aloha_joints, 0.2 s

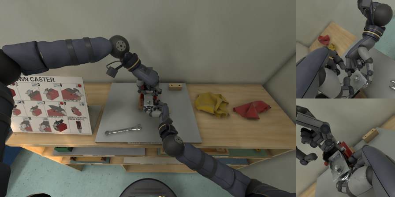R joints 10 26 -56 126 -39 -59 142, 475 -4 145, 61 75 -25, 77 -63 -1, 23, tips 15 20 124, 15 72 126, 6 45 63, -10 43 56, -22 42 51. L joints 98 29 -100 93 127 -57 -54, 477 -3 214, -1 -4 -100, 28 96 -4, 9, tips 17 -30 106, 18 -64 108, 7 -43 75, -10 -40 66, -22 -39 59. Torso joints 739. Base. Head 0 50. Camera 128 1 606, 64 0 -77, 0 -100 0
[1.704, 0.501, -1.737, 1.622, 2.223, -0.998, -0.942, 0.10, 0.017, -0.030, 0.106, 0.018, -0.064, 0.108, 0.007, -0.043, 0.075, -0.010, -0.040, 0.066, -0.022, -0.039, 0.059, 0.182, 0.455, -0.976, 2.193, -0.686, -1.033, 2.481, 0.24, 0.015, 0.020, 0.124, 0.015, 0.072, 0.126, 0.006, 0.045, 0.063, -0.010, 0.043, 0.056, -0.022, 0.042, 0.051, 0.739, 0.000, 0.000, 0.000, 0.000, 0.872]

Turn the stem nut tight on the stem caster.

[1.830, 0.565, -1.889, 1.808, 2.039, -0.701, -0.460, 0.11, 0.017, -0.027, 0.106, 0.018, -0.062, 0.108, 0.007, -0.043, 0.074, -0.010, -0.040, 0.066, -0.021, -0.039, 0.059, 0.181, 0.456, -0.976, 2.194, -0.687, -1.033, 2.482, 0.08, 0.018, 0.037, 0.120, 0.018, 0.053, 0.121, 0.006, 0.045, 0.063, -0.010, 0.043, 0.056, -0.022, 0.042, 0.051, 0.740, 0.000, 0.000, 0.000, -0.003, 0.872]
